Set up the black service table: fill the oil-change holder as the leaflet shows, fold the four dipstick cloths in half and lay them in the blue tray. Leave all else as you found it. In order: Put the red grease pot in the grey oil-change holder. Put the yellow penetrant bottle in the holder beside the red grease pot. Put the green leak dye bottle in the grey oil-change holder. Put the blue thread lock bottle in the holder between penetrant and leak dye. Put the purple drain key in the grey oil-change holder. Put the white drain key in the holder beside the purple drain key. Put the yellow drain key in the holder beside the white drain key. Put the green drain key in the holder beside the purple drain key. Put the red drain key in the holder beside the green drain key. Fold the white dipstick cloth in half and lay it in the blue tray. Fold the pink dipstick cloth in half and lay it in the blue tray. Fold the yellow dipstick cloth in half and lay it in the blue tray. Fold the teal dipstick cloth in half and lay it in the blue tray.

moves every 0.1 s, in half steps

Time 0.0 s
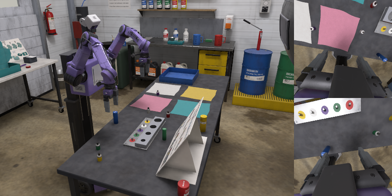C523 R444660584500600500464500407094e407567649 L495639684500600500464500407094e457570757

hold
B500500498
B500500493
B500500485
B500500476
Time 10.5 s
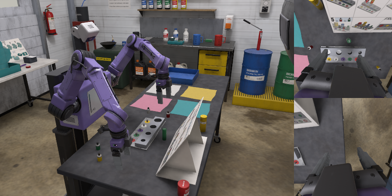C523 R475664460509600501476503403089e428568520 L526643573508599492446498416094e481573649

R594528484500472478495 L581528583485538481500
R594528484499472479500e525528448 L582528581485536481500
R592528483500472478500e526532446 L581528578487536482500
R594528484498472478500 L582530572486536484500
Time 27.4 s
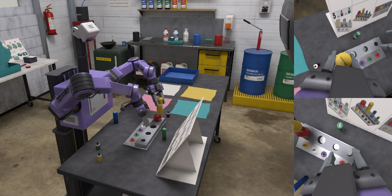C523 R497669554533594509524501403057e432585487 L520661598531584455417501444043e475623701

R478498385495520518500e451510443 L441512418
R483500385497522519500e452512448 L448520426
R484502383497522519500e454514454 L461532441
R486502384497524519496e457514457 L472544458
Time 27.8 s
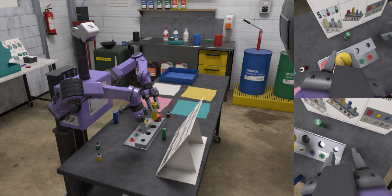C523 R494669533524597504511501401051e424587478 L510665584531584455417501444043e483612693

R486502392497522519500e462512465 L483552476
R489502404496520516500e469512473 L490552488
R491502426497516514500 L496542495
R494500447 L498530499
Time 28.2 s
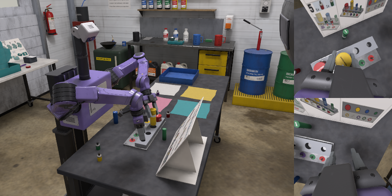C523 R492669518515599501500501400050e418589473 L509673582531584455417500444043e487611689

R495500470497506505500 L499516502
L499508502
hold
hold
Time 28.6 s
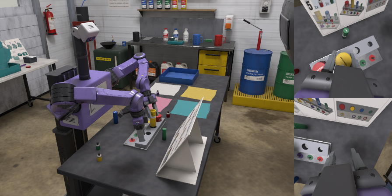C523 R492669516514599500499500400050e417589472 L509675582531584455417500444043e487612689

hold
L500500500
L499502502
L499506502
L499508502
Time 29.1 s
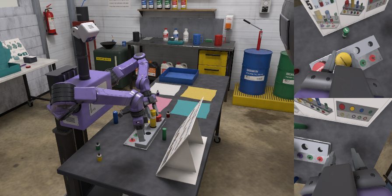C523 R492669516514599500499500400050e417589472 L509675582531584455417500444043e487612689

L500510500
L498510499
L498510499
L500510500
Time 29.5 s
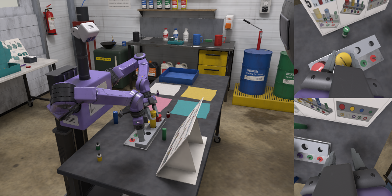C523 R492669516514599500499500400050e417589472 L509677582531584455417500444043e487613689

L499512502
L500512500
L500514500
L500514500
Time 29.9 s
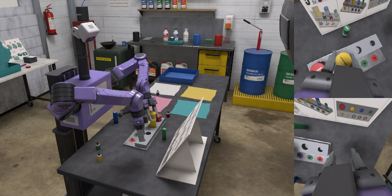C523 R492669516514599500499500400050e417589472 L509679582531584455417500444043e488613688

L500514500
L500514500
L497514501
L499514502
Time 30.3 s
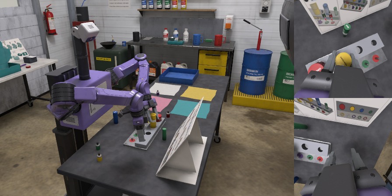C523 R492669516514599500499500400050e417589472 L509682582531584455417500444043e488614688

L500512500
L500510500
L500508500
L498508499
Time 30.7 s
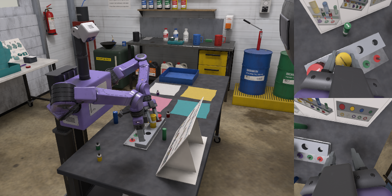C523 R492669516514599500499500400050e417589472 L509683582531584455417501444043e489614688

L500500500
hold
hold
hold
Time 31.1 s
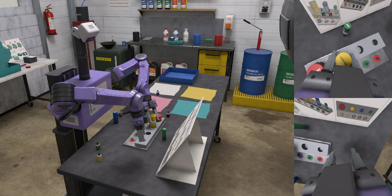C523 R492669516514599500499500400050e417589472 L509683582530584455417500444043e489614688

hold
hold
L500500500500500500517
L498500499
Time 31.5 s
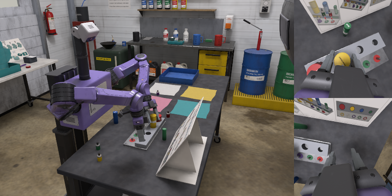C523 R492669516514599500499500400050e417589472 L509683582531584455417500444059e489614688

hold
hold
hold
L500494500
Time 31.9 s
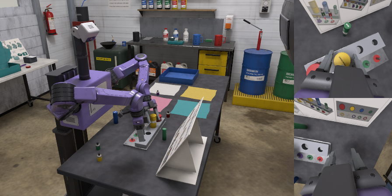C523 R492669516514599500499500400050e417589472 L509683582531584455417500444060e489614688

R502500501 L499484502501500503500
R503500504 L501464503506500505500
R503498506 L499444506512498508500
R505498507 L502430514515498510500
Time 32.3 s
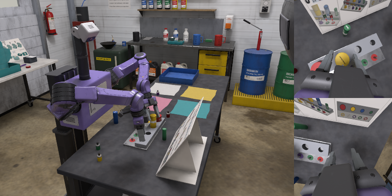C523 R492669516514599499499500400050e418589472 L509679582529585457417500444060e488612687

R507498508 L503426524516496513500
R507500508 L509434543518492514500
R507498508 L515446566517488515497
R507498508 L525460592517482515500
